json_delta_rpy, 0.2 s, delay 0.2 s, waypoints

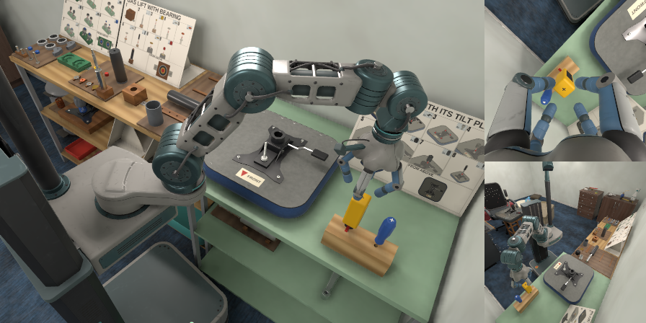R 446 -471 276, 0 1 -100, 99 17 0, 56, tips 0 -38 158, 38 0 157, 0 37 158, -38 0 157. Base. Camera -169 -617 921, 52 46 -72, 68 -73 2

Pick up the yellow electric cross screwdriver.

{"arm": {"position": {"x": 5.1, "y": -5.8, "z": -2.1}, "rotation": {"roll": -0.1, "pitch": -0.1, "yaw": 0.2}, "thumb": {"thumb_x": 0.0, "thumb_y": -0.1, "thumb_z": 0.0}, "index": {"index_x": 0.1, "index_y": 0.0, "index_z": 0.0}, "middle": {"middle_x": 0.0, "middle_y": 0.1, "middle_z": -0.1}, "ring": {"ring_x": 0.2, "ring_y": 0.0, "ring_z": -0.1}}, "base": {"forward": -0.1, "left": 0.0, "turn_left": 0.0}}
